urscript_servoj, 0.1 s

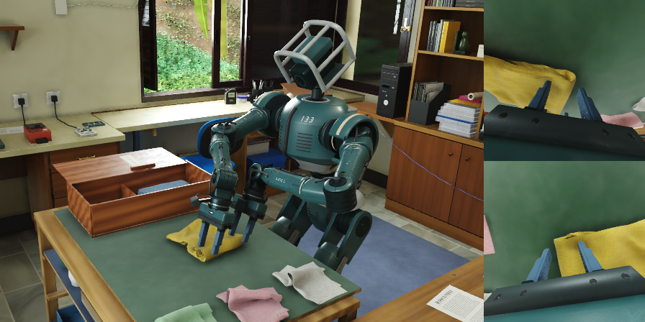R joints 84 -16 -98 46 75 -71 -123, 561 139 53, 31 5 -95, 16 -99 0, 52. L joints 75 37 -92 121 48 -89 95, 436 120 48, 43 8 -90, -16 99 1, 50. Torso joints 344. Base. Camera 1239 1235 764, -55 -77 -32, -82 58 3
servoj([1.4674, -0.2798, -1.7158, 0.7980, 1.3162, -1.2338, -2.1521]) # right
rq_move(135) # right
servoj([1.3024, 0.6462, -1.6114, 2.1113, 0.8324, -1.5511, 1.6551]) # left
rq_move(138) # left
set_torso([0.344])
set_base([0.000, 0.000, 0.0000])

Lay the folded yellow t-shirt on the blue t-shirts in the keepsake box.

servoj([1.4633, -0.2800, -1.7170, 0.7964, 1.3138, -1.2296, -2.1520]) # right
servoj([1.2976, 0.6459, -1.6140, 2.1089, 0.8256, -1.5469, 1.6552]) # left
